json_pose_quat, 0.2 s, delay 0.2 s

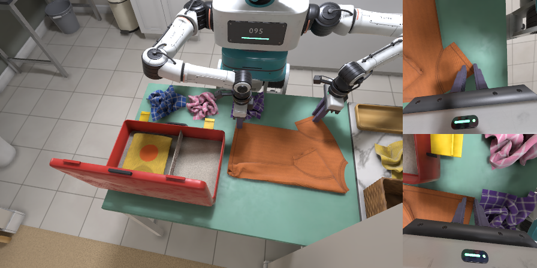R 344 -23 15, 0 0 -100, -100 -1 0, 22. L 271 286 16, 1 -15 -99, -100 -1 0, 22. Base. Camera 932 14 932, -48 -18 -86, -19 98 -9
{"right": {"position": [0.344, -0.023, 0.015], "rotation": [0.000, 0.709, -0.705, -0.001], "gripper": 0.022}, "left": {"position": [0.271, 0.286, 0.016], "rotation": [0.052, 0.707, -0.703, 0.055], "gripper": 0.022}, "base": [0.000, 0.000, 0.000]}

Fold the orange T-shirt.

{"right": {"position": [0.344, -0.022, 0.011], "gripper": 0.016}, "left": {"position": [0.272, 0.286, 0.013], "rotation": [0.054, 0.708, -0.702, 0.053], "gripper": 0.017}}
